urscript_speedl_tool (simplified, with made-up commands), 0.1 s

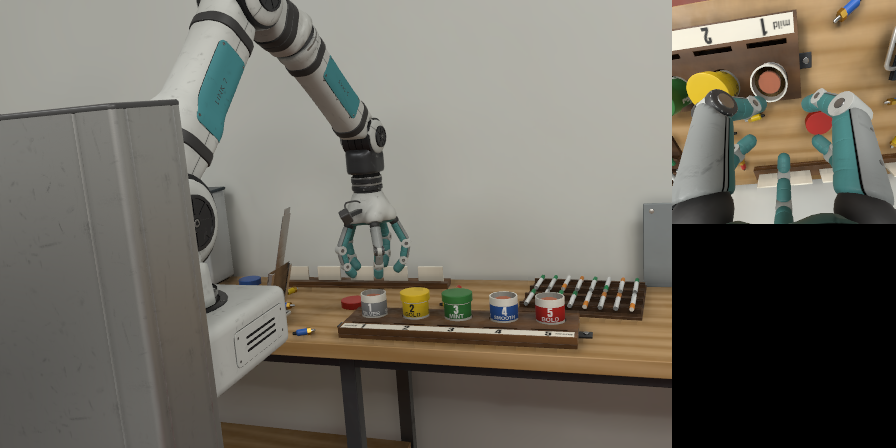R 44 328 1274, 0 100 0, -14 0 99, 76, tips 0 -46 146, 44 -14 147, 27 37 147, -27 37 147, -43 -14 147. Base. Camera 427, -2 18 98, 100 9 0

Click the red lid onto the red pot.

speedl(in_tool([0.104, 0.149, 0.052, -0.01, 0.03, 0.43]), a=5)
rq_move(132)
set_thumb([0.000, 0.000, 0.000])
set_index([0.000, 0.000, 0.000])
set_middle([0.000, 0.000, 0.000])
set_ring([0.000, 0.000, 0.000])
set_little([0.000, 0.000, 0.000])
set_base([0.000, 0.000, 0.00])
